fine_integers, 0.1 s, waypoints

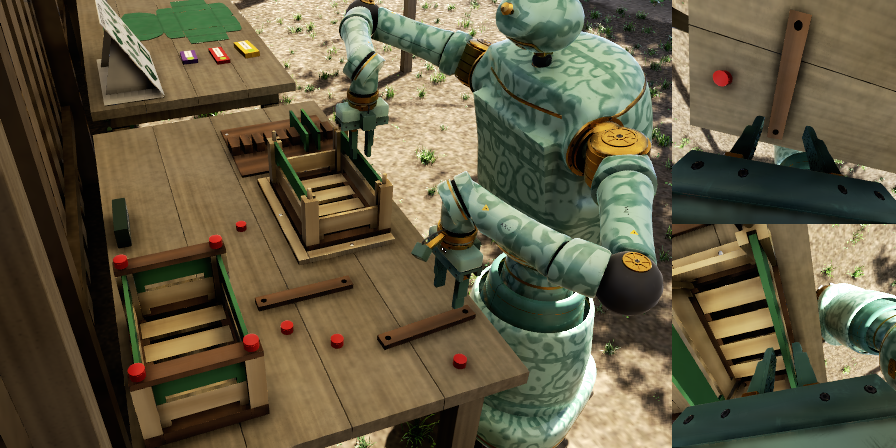R 428 -190 137, 1 0 -100, -100 0 -1, 24. L 418 239 66, 0 0 -100, 6 -100 0, 54. Base. Camera 918 1011 869, -27 -76 -59, -94 34 0
42760,-18995,13747,-22235,22130,-117,2378,41750,23932,6606,31393,992,22,5430,0,0,0

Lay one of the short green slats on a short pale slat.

43343,-20206,19737,-22266,22167,93,2378,41830,24003,6680,31431,1173,-106,5430,15,80,-9
